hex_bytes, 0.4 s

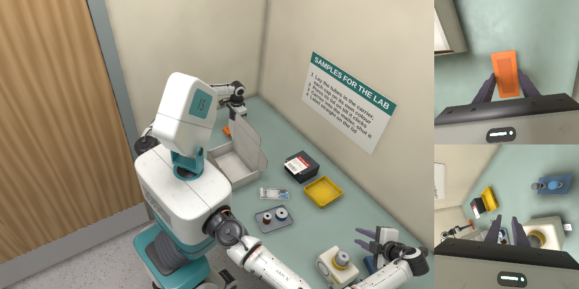R 509 1031 551, -13 72 69, -11 68 -73, 29. L 96 1154 1268, 0 100 0, -50 0 87, 59. Base. Camera 1196, 0 71 70, 100 0 0

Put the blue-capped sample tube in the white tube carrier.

9C09DA5FD9787EAD84C538008008008008008009FF800800800
